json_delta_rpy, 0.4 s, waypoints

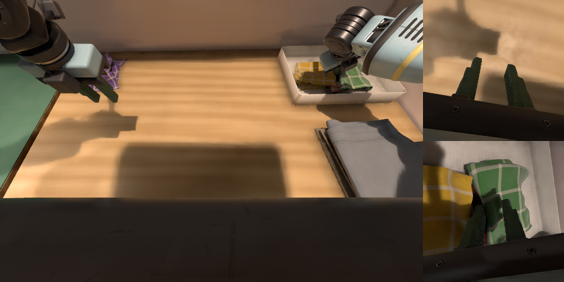R 675 -441 857, 35 -59 -73, 1 -77 63, 24. L 468 250 939, 19 0 -98, -1 -100 0, 33. Base. Head 0 62. Camera 201 0 1219, 47 0 -88, 0 -100 0

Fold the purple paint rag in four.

{"right": {"position": {"x": -33.2, "y": 55.9, "z": 72.6}, "rotation": {"roll": 12.4, "pitch": 1.0, "yaw": 0.5}}, "base": {"forward": 0.0, "left": 0.1, "turn_left": 0.0}}
